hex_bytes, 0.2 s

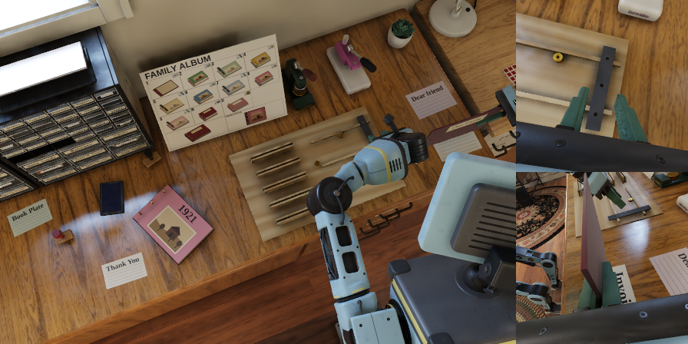R 680 1292 608, -83 49 -27, -31 0 95, 4. L 383 1363 588, -24 82 52, 92 4 38, 36. Base. Camera 1435, 0 95 32, 100 0 0

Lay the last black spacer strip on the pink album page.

800800800800800800FFF7D77FA8D97B98007EBAF7800800800
